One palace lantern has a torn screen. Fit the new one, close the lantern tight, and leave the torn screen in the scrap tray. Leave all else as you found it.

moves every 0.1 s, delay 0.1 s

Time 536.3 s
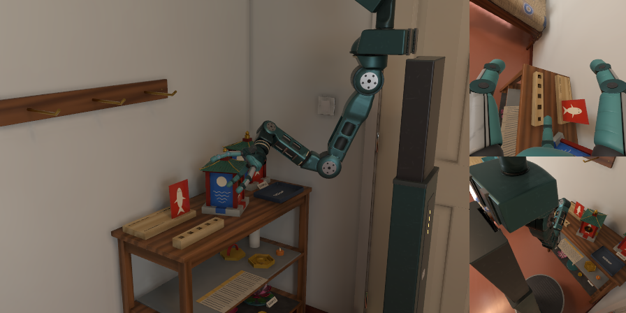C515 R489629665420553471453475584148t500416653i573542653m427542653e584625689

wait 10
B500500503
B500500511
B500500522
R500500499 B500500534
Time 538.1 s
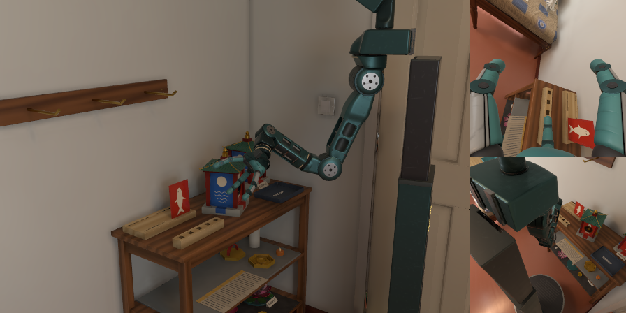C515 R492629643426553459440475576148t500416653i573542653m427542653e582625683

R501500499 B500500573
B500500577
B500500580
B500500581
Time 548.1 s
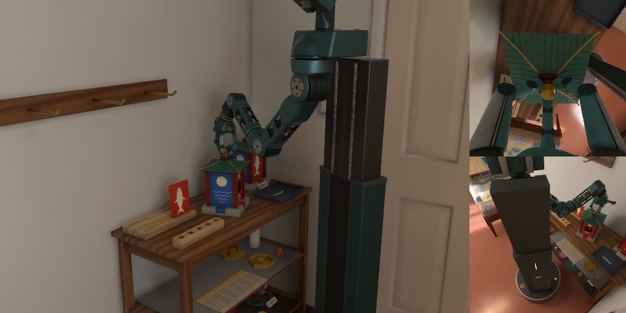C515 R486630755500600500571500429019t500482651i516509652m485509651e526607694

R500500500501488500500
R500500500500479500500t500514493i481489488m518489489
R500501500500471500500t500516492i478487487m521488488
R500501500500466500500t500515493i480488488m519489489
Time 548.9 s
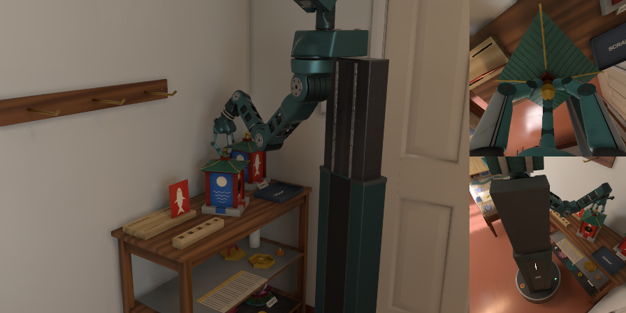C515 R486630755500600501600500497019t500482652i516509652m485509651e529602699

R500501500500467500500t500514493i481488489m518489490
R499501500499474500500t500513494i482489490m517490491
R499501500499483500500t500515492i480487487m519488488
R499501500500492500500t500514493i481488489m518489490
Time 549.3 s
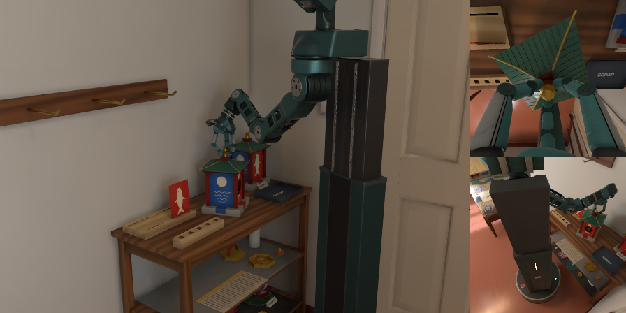C515 R486630755500600500592500538019t500482652i516509652m485509651e528596705

Rt500516492i479487487m521487488
Rt500518491i477485485m523486486
Rt500519489i475485483m524485484
R499500500t500515492i481488488m519489489
R499499500t500505498i493496497m507496497
R499498500t500499500i501500500m499500500
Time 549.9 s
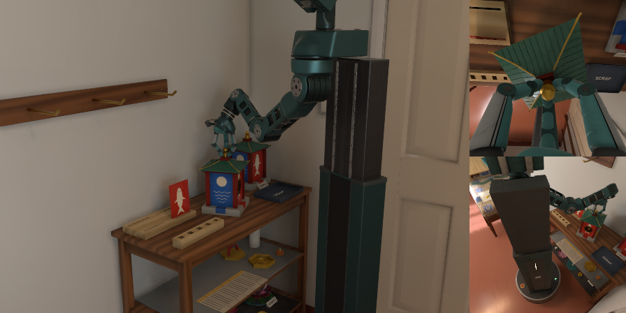C515 R486630755500600500591500542019t500482651i516509652m485509651e527595705

R499498500500505501500t500499500i501501500m499501500
R500499500500511501500t500498500i501501500m499501500
R500500500500520500500t500498500i501501500m499501500
R500500500500529500500t500497499i502501499m498501499
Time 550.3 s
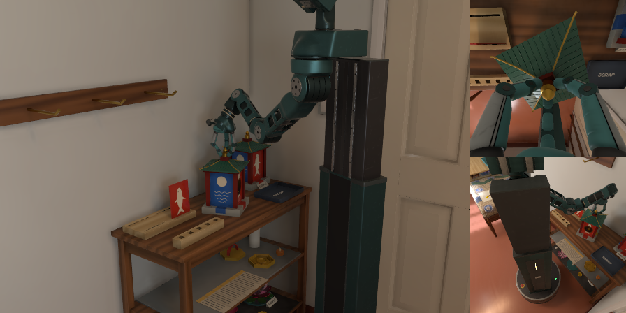C515 R486629755500600500595500532025t500480652i518510652m482510652e528596705

R500500499500535500500t500498499
R500500499500537500500t500499500
R500500500501537500500t500499501i502501501m499501501
R500500500501537500500t500498501m499501501
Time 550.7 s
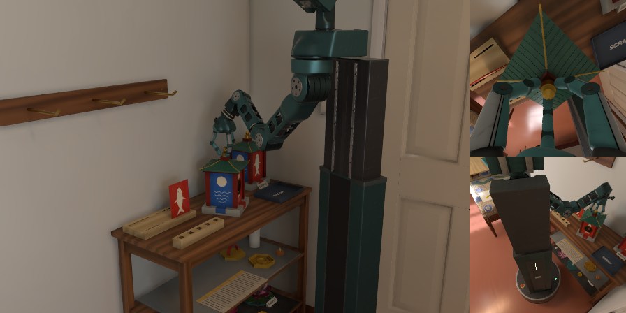C515 R486629755500600500598500481029t500478651i520511651m480511651e529602700

R500500499500536500500
R500500499500533500500m499501500
R500500500500525500500
R499500500500516500500
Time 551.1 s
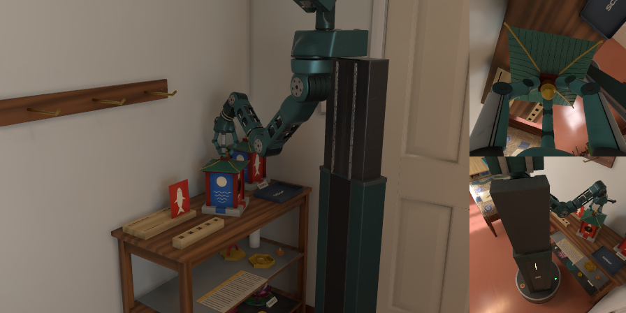C515 R486629755500600500577500436032t500476652i521512653m479512652e527606694

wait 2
R500500500500500500500
hold
Rt500502500i497498500m502499500
Rt500508500i492496500m507496500
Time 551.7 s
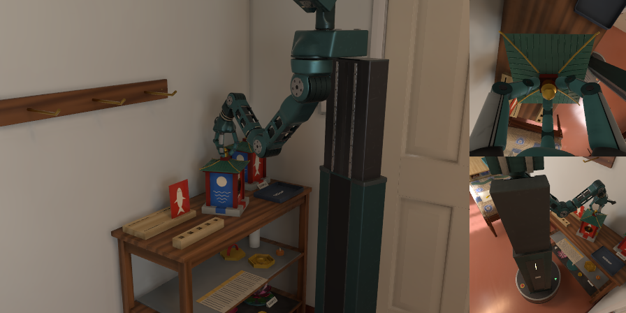C515 R486629755500600500570501429032t500476652i521512653m479512652e526607693

Rt500507500i495497499m505497500
Rt500505498i492496496m507496497
R500500499t500509495i485491491m513492492
Rt500511493i482489489m516491490
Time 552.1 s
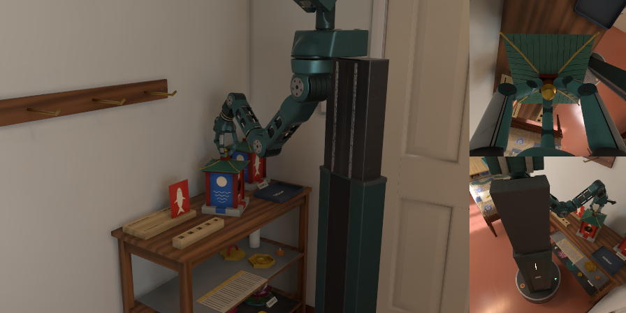C515 R486629755500600500570500429023t500481652i518510653m483510652e526607693

R500499499500499500500i483490490
R500499499500495500500
R500500499500489500500t500510495
R500500499500479500500m514492492
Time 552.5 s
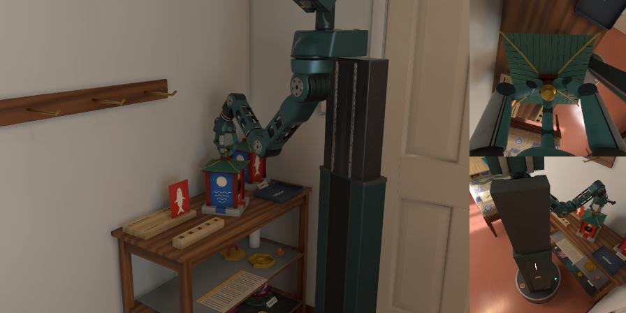C515 R486630755500600500572500431020t500482651i516509651m484509651e527607693

R500500499500470500500i484491491
R500500500500466500500
R499500500500465500500
R500500500500464500500
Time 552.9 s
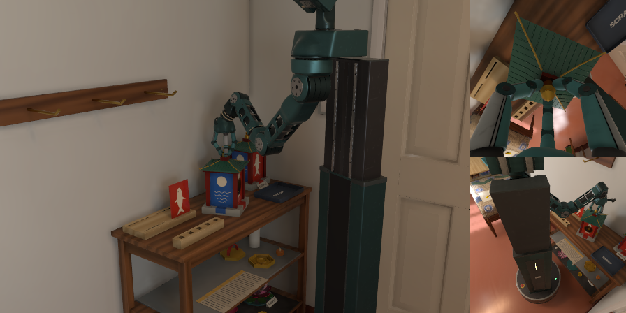C515 R486630755500600501593500464020t500482650i516509651m484509651e528605697

R500500499500464500500
R500500500499465500500
R500500500499467500500
R500500500500475500500
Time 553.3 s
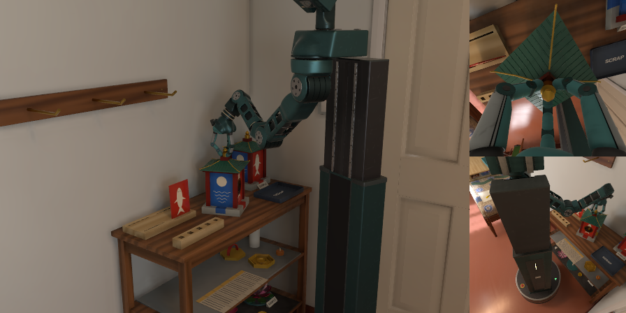C515 R486630755500600501599500515020t500482650i516509651m484509651e528599702

R499500499500484500500
R499500499500492500500
hold
R500500500t500511495i484490491m516491491
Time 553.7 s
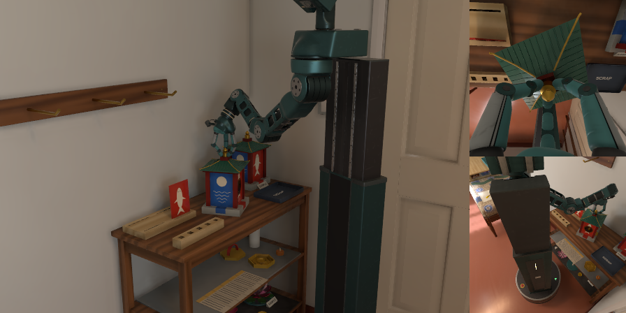C515 R486630755500600501591500541020t500483650i516509651m484509651e527595705

Rt500510496i485491492m514491492
Rt500507497i489493494m511493494
R500499500t500502499i496498498m504498498
R500498500t500499500i501500500m499500500
R500498500500504500500t500499500
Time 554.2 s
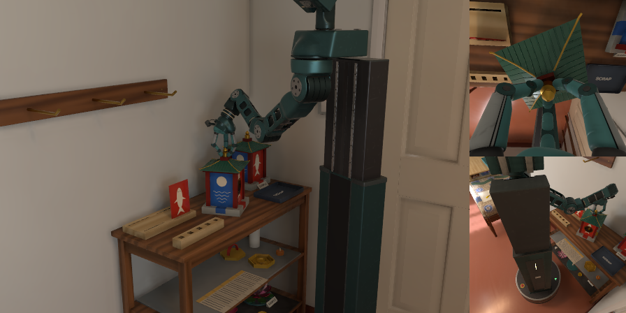C515 R486630755500600500591500541020t500482651i516509651m484509651e528595705

R500498500500511500500t500498500i501501500m499501500
R500499499500521500500
R500499499500529500500
R500500499500534500500
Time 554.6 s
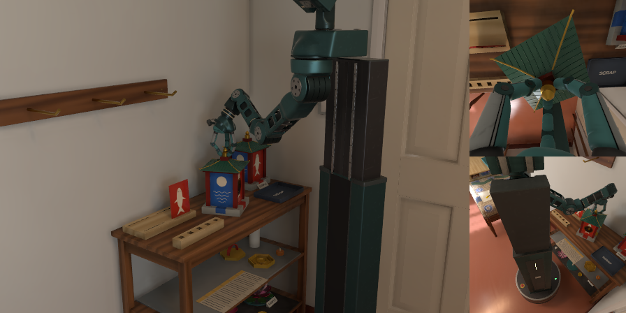C515 R486629755500600500597500526025t500480651i518510652m482511651e528597704

R500500499500537500500
R500500499500538500500t500501500
R500500499500537500500i500500499
R500500499500535500500
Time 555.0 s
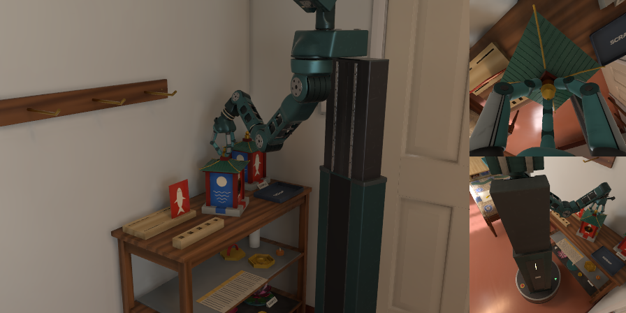C515 R486629755500600500597500474026t500479651i519511652m482511651e528603698

R500500499500532500500i499500499
R500500499500525500500
R500500500500516499500t500500499
R500500500500507499500
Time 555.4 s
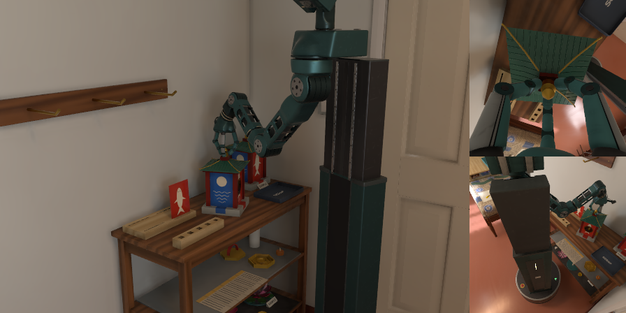C515 R486629755500600500575500434026t500480651i519511651m482511651e527606694

Rt500501499
Ri499499500
R500500499500500500500
hold
Rt500495502i502501501m500500501
Ri503502501m505497501
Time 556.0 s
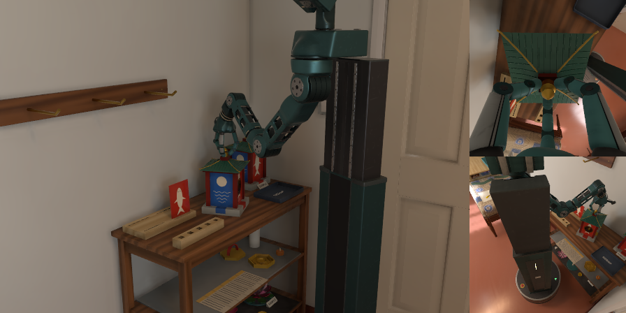C515 R486629755500600500570500429026t500479650i519511651m482511651e526607693

Rt500500501i497498499m503499499
Rt500511496i486492493m512493493
Rt500520491i476486486m520488486
Rt500523487i471483480m527485480
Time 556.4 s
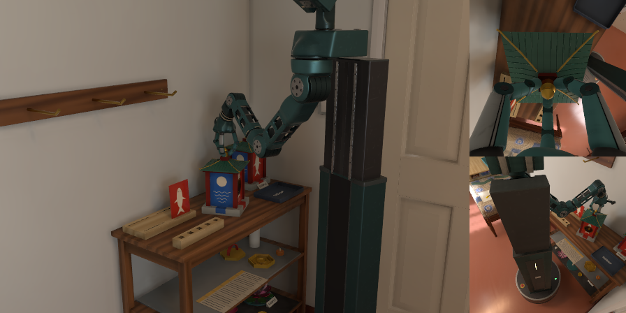C515 R486630754501600500570500429021t500480651i517510651m485508650e526607693

Rt500521488
R501498501501495500500m525486483
R501499501501488500500t500518491i475485484m522488486
R501499501500479500500t500515493i478487487m519489489
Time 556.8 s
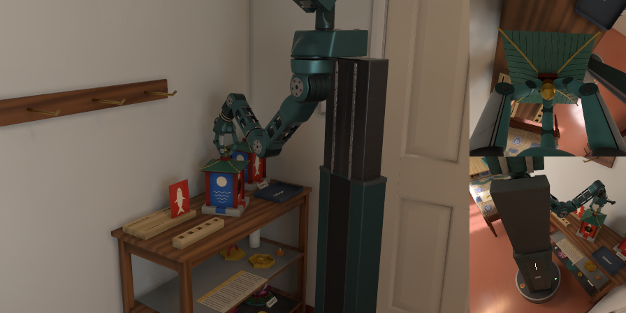C515 R486630754501600500574500432019t500482650i516509650m487508649e526607693

R500500501500471500500t500517491i475486484m522488486
R500500501500465501500t500520489i472484480m524486482
R500500501500464501500t500521488i471483479m526485481
R500500501500464500500
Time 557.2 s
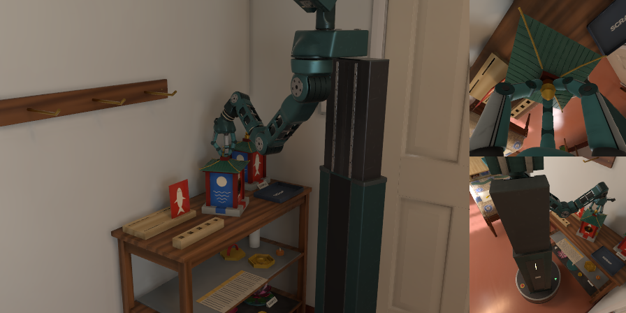C515 R486630754500600500595500470018t500482650i516509650m487508649e528605696

R499500501500463500500
R499500501500464500500
R499500501500467501500
R499500501500474501500
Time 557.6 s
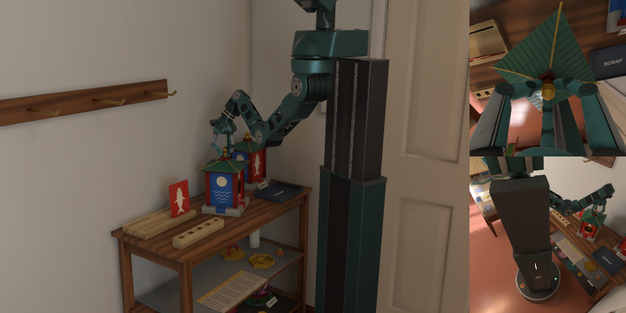C515 R486630754500600501598499521018t500482650i516509650m487508649e528599702

R498499500500483500500
R498499500500491500500
hold
hold
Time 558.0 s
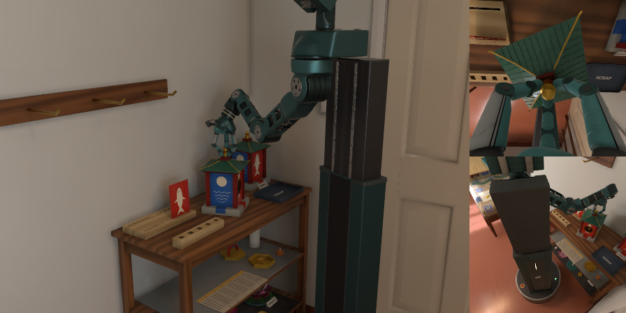C515 R486630754500600500591500542018t500482650i516509650m487508649e528595705

R498498500t500516492i476487485m520489487
R498497500500501500500t500505498i491495496m507496497
R498497500500505500500t500499500i500500501m499500500
R498498500500511500500t500499500i501500500
R498499500500520500500m500500499
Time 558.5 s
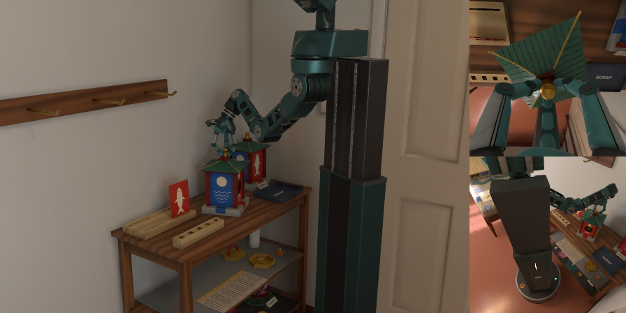C515 R486630755500600500592500539021t500480651i517510651m485509650e528595705

R499499499500529500500i500500499
R500500499500534500500
R500500499500537500500t500500499m503498499
R500500500500538500500i499499499m503498499
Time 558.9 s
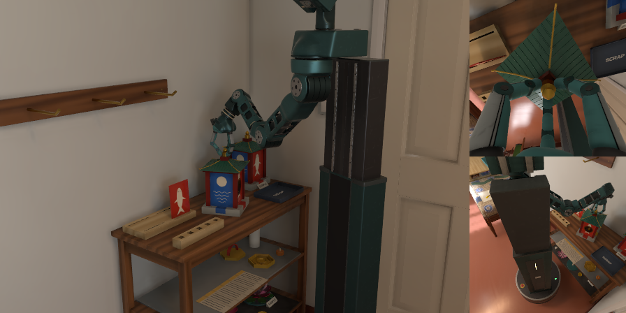C515 R486629755500600500600500502024t500480651i519511651m483510650e529600701

R500500500500537501500
R499500500501535500500i498499499
R499500500500533500500t500501500m504498498
R499500500500525500500i498499499
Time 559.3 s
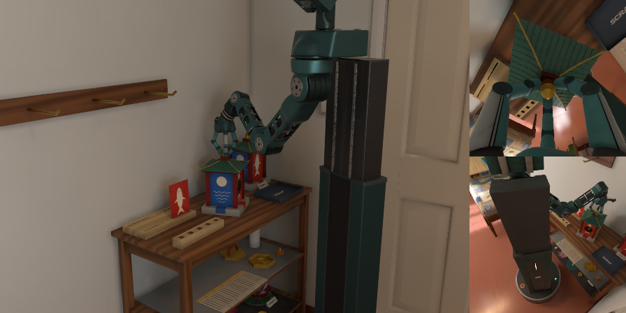C515 R486629755500600500587500450024t500479650i518511651m484509650e528605696

R500500500500515500500
R500500500500507500500m504498498
hold
hold
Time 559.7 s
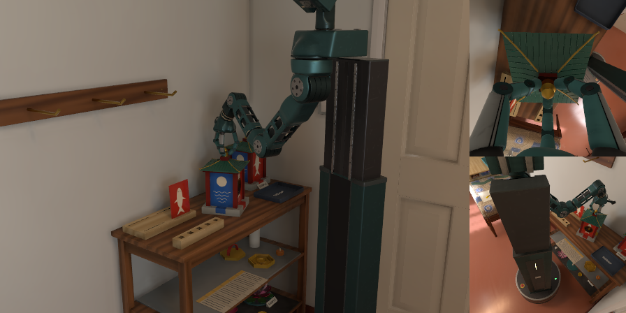C515 R486629755499600500571501429023t500479650i518511651m484509650e526607693

Rt500499501m502499500
Rt500506498i489494495m510494496
Rt500513494i481489490m518490490
Rt500508497i487493494m512493494
Rt500510496i485491492m514492492
R499501500500495500500t500512494i482490490m517490489
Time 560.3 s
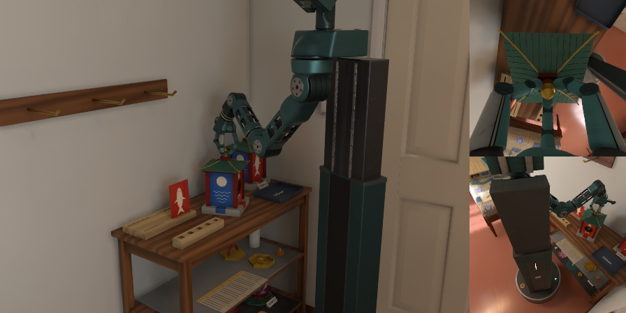C515 R486629755499600500571500429021t500481650i517510650m485508650e526607693

R499502500500489500500t500514493i480489488m519489488
R500502500500479500500t500515492i478487486m521488486
R500502500500470500500t500517491i475486484m524486484
R500502500500465500500t500519489i473484481m526485481
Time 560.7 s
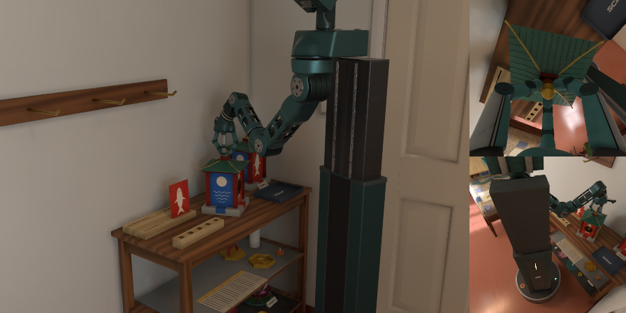C515 R486629755499600500584501446020t500481650i517510650m486508650e527606695

R499502500500464500500t500520489i472484481m527484480
R499502501500464500500
R499502500499464500500
R499502500499464500500
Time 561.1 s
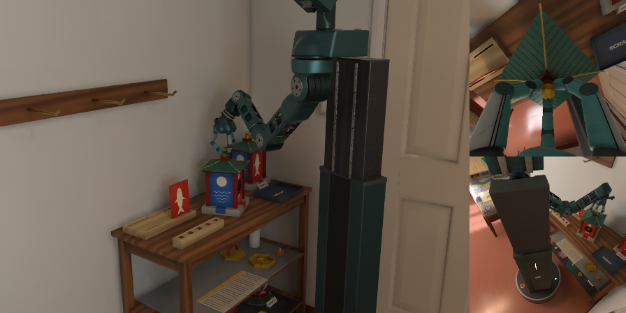C515 R486630755500600501600500495019t500482649i516509650m486508650e529602699

R499502500500466500500
R499502500500474500500
R499502500500483500500
R498502500499491500500
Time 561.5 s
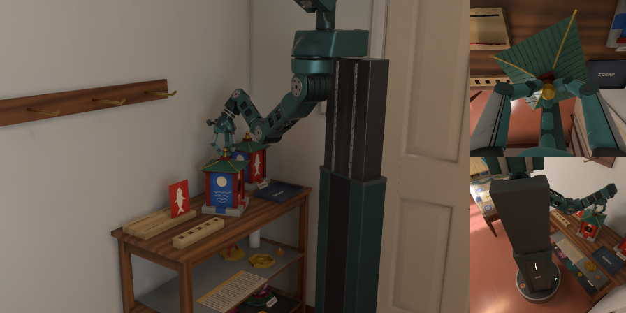C515 R486629755499600500593500537019t500482650i516509650m486508650e528596704

hold
hold
R498501500500501500500t500515493i478488487m522488486
R499500500500502500500t500505498i492496496m508496496
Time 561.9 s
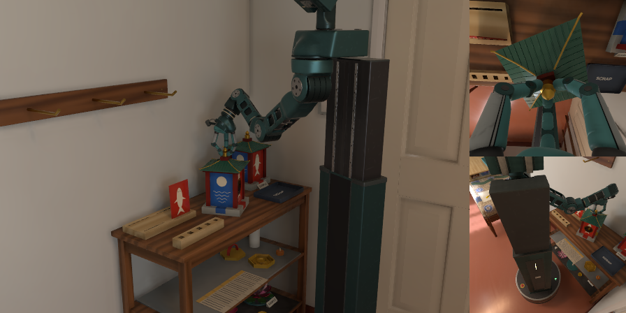C515 R486629755499600500591501542019t500482650i516509650m486508650e528594706

R499500500500506501500t500499500i501500500m500500501
R500500499500511503500t500499500m499500500
R502501498501518505500t500498500i501501500m499501500
R504501497501525506500t500498500i501501500m499501499
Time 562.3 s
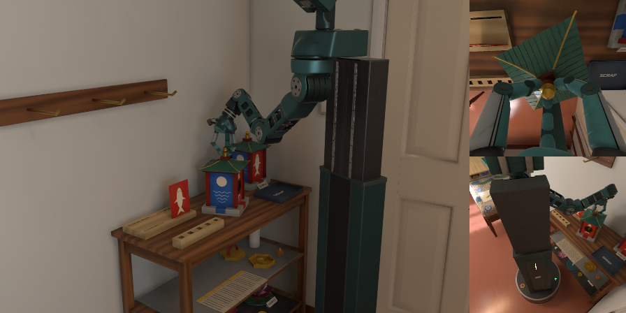C515 R486629755496600500595504531024t500480650i518511651m483510651e529597704

R506502496500530507500t500494500i505503500m494504500
R507502495500533508500t500484501i512507501m487508501
R508503495501534508500t500476501i517510501m482510502
R508504495501533508500t500473501i518511501m481511501
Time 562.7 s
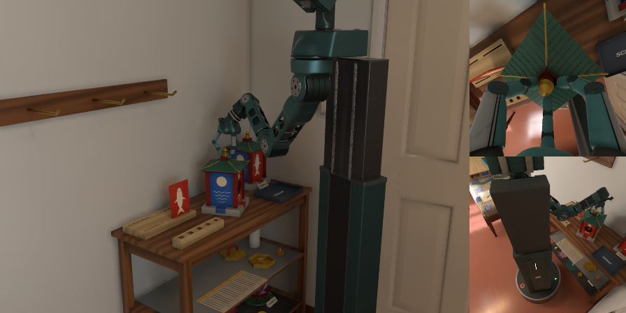C515 R488630753487599505598514487042t500469651i525515651m476514651e534607696

R507505495501528507500t500480501i518510501m481511501
R506504496501522505500t500488501i514508501m484509501
R505503497500515504500m490506500
R503502497500509502500m495503500
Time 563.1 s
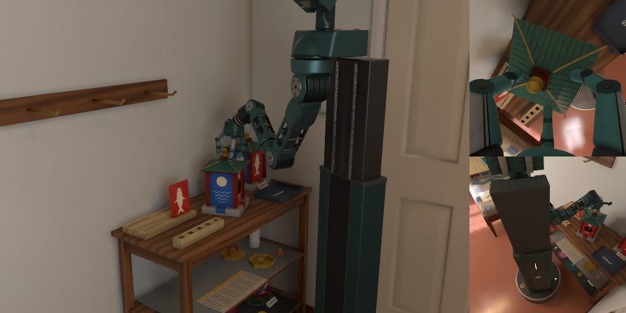C515 R491632751481597513584523451090t500445652i545526653m455526653e538616686

R502502499
R501501499500501500500
R500500500
hold
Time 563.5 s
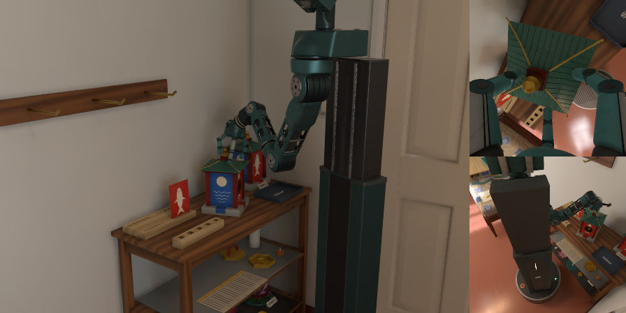C515 R492632751480597514581524447094t500444653i548527653m452528653e539618683

R500500499
R505500496500499500500
R509500493
R507500490
R502500487
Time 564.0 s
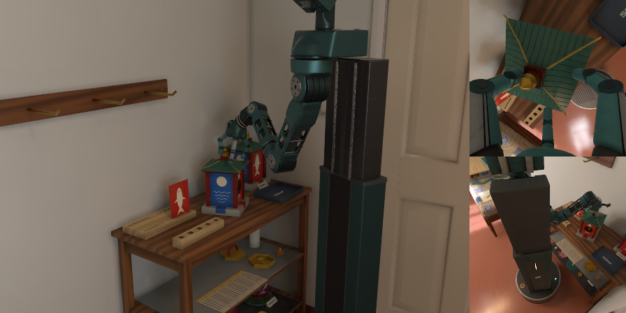C515 R493632749480597514581524447094t500444653i548527653m452528653e540619682

R503500485t500503500
R507500486t500505500
R512500491
R515500497t500505500
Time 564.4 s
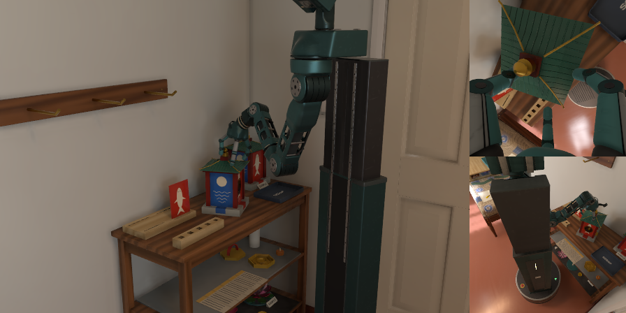C515 R494632744480597514582524448096t500441652i548527653m452528653e541621679

R515500503
R513500509t500502500
R510500515
R505500518t500499500
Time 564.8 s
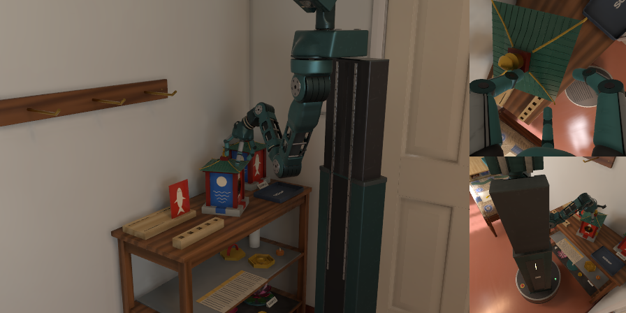C515 R500632743479597513582525448092t500448652i548527653m452528653e543622678

R498500516t500497500
R493499513t500495500
R487500509t500492500
R483500504t500491500
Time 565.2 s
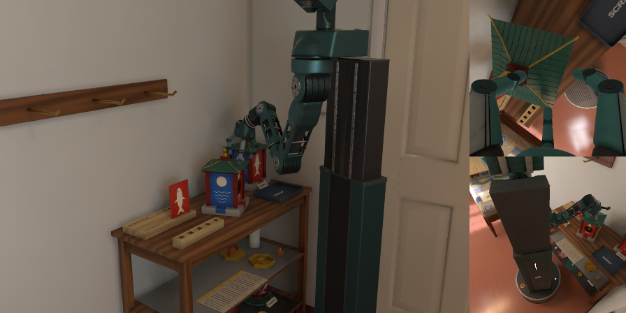C515 R501632750480597513581524447090t500451652i548527653m452528653e543620682

R482500497t500489500
R482500490t500489500
R486500484
R494500482
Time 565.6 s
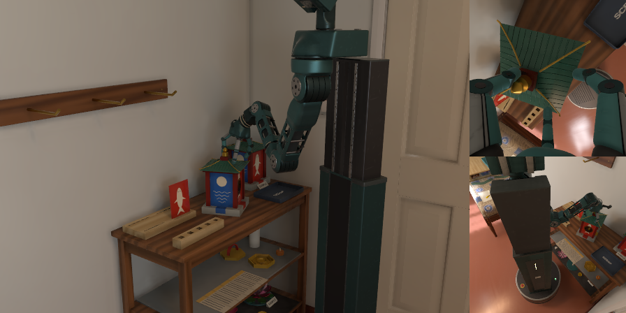C515 R495632751480597513581524446097t500440652i548527653m452528653e540619683

R503499484t500503501
R508499488t500505501
R511500493
R513501497t500505500
